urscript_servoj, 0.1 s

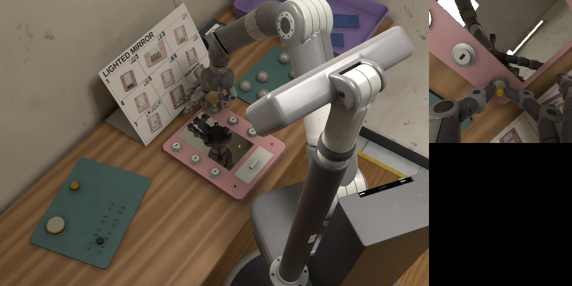R joints 4 42 17 99 -23 46 -69, 628 112 59, 2 7 -100, 26 96 8, 16, tips 0 -21 174, 30 97 176, 0 17 177, -30 95 176. Torso joints 734. Base. Camera -357 430 1270, 55 -18 -81, -31 -95 0
servoj([0.0634, 0.7318, 0.2973, 1.7220, -0.4100, 0.7955, -1.2049])
rq_move(229)
set_thumb([0.000, -0.021, 0.174])
set_index([0.030, 0.097, 0.176])
set_middle([0.000, 0.017, 0.177])
set_ring([-0.030, 0.095, 0.176])
set_torso([0.734])
set_base([0.000, 0.000, 0.0000])

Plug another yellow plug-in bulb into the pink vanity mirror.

servoj([0.0686, 0.7068, 0.3043, 1.7225, -0.4105, 0.8233, -1.2167])
rq_move(223)
set_thumb([0.000, -0.023, 0.175])
set_index([0.030, 0.117, 0.163])
set_middle([0.000, 0.020, 0.178])
set_ring([-0.030, 0.113, 0.166])
